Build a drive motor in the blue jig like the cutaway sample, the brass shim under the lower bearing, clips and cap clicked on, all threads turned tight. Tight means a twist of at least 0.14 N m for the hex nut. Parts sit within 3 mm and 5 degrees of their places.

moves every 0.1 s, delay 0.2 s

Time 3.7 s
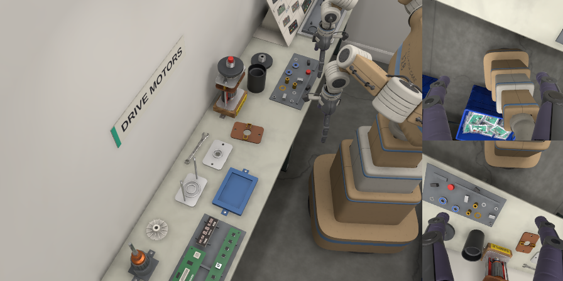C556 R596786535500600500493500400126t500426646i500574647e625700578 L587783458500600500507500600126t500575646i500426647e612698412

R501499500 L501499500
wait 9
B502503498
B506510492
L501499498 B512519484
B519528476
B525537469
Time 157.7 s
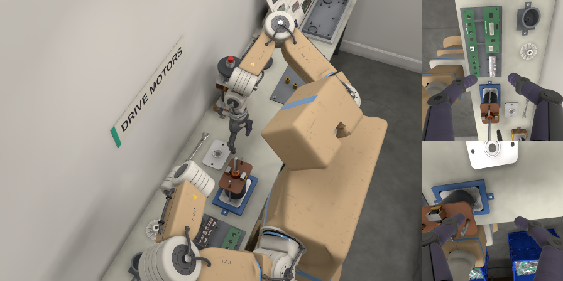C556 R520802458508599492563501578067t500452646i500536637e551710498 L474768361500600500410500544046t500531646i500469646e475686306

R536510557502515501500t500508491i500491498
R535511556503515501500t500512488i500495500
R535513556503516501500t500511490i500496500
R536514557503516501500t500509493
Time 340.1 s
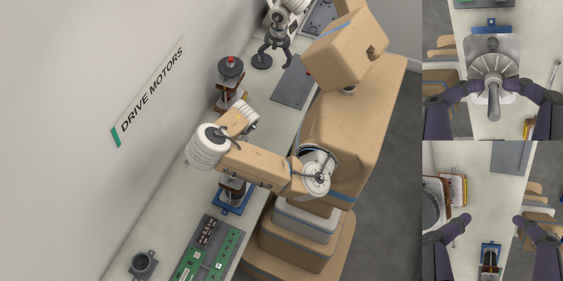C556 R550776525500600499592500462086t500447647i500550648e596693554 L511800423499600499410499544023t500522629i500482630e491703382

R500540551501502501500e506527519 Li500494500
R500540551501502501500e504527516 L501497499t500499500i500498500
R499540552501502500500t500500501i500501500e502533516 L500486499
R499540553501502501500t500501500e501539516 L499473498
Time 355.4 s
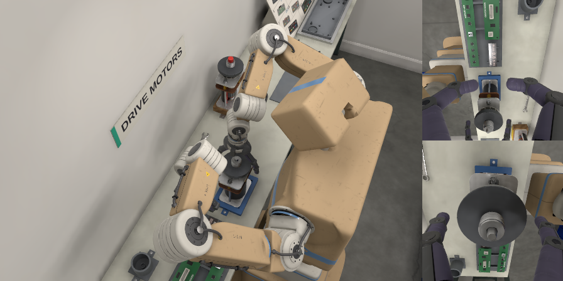C556 R512792424500600500590500457125t500429646i500570647e535699468 L481768374500600500410500544037t500527630i500473630e481687320

R501468501t500510499i500489499
R502470501t500506500i500489500e513482498
R504481505t500505500i500489500
R506495511t500505500i500488500
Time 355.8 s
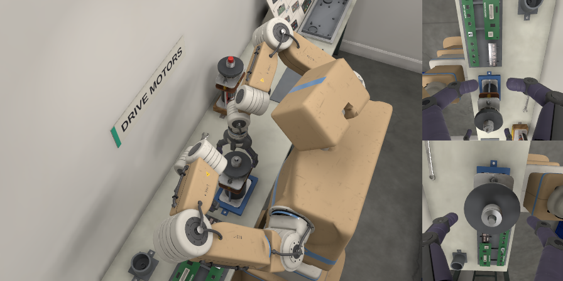C556 R512780424500600500590500457097t500442646i500556647e540693469 L481768374500600500410500544037t500527630i500473630e481687320

R511505524t500506500i500488498
R516511535t500507500i500488493
R521515547t500508500i500488488
R525518554t500508499i500488486
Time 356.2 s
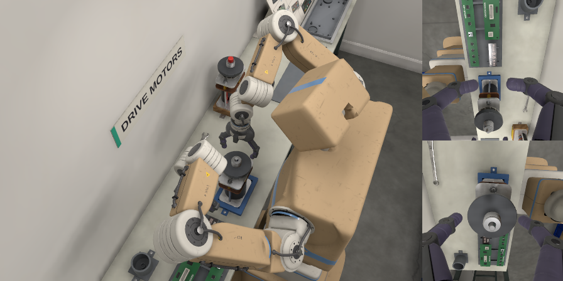C556 R515782433500600500590500457078t500448646i500543645e543693478 L481768374500600500410500544037t500527630i500473630e481687320

R527518557501500500500t500508496i500489490e524509548
R528518558t500508492i500490494e529510547
R528517558t500509489i500497498e534514547
R528517557t500512487i500496499e537518545
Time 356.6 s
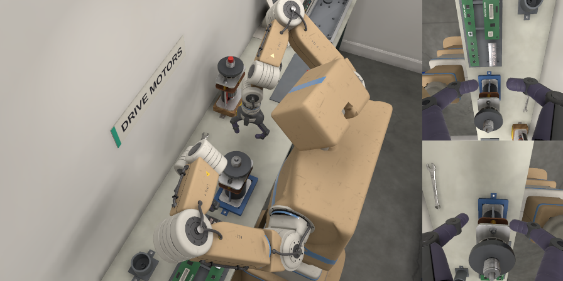C556 R526791457499600500590500456054t500458643i500529631e553697498 L481768374500600500410500544037t500527630i500473630e481687320

R529517558501499500500t500510491i500498500e543520542
R528516557501498500500t500508495e547522538
R529517558501497500500t500506499e551525533
R529517558501497500500t500496504i500496499e553527527
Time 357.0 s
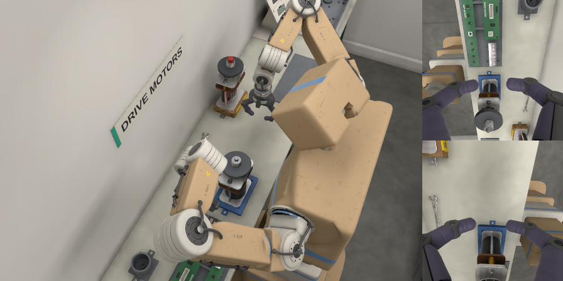C556 R537798481499600499591500458038t500471630i500525630e571705516 L481768375500600500410500544037t500527630i500473630e481688320

R528516559501496500500t500504500i500484493e554528521
R527515558501495500500t500502499i500500501e551528514
R528515558502495500500i500504501e546528508
R529515558502495500500t500501499e544527504
